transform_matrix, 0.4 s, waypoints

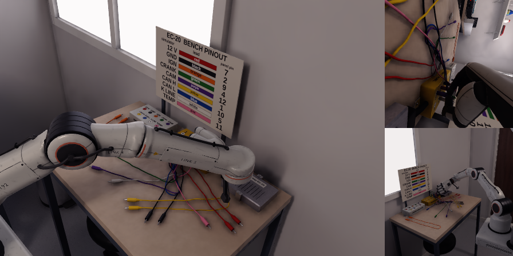R 782 -204 81, 80 31 -51, -36 93 0, 0, tips 24 54 154, 26 78 155, 9 62 98, -14 58 86, -30 56 79. Base. Camera 55 -709 778, 64 52 -57, 66 -75 6
matrix: -0.472 -0.361 0.804 0.782 -0.180 0.932 0.313 -0.204 -0.863 0.003 -0.505 0.081; gripper: 0.000; thumb: 0.024 0.054 0.154; index: 0.026 0.078 0.155; middle: 0.009 0.062 0.098; ring: -0.014 0.058 0.086; little: -0.030 0.056 0.079
base: 0.000 0.000 0.000

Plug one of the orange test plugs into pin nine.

matrix: -0.472 -0.361 0.805 0.783 -0.182 0.933 0.311 -0.204 -0.863 0.000 -0.506 0.081; gripper: 0.004; thumb: 0.024 0.048 0.155; index: 0.025 0.086 0.157; middle: 0.009 0.062 0.105; ring: -0.014 0.057 0.094; little: -0.030 0.056 0.084
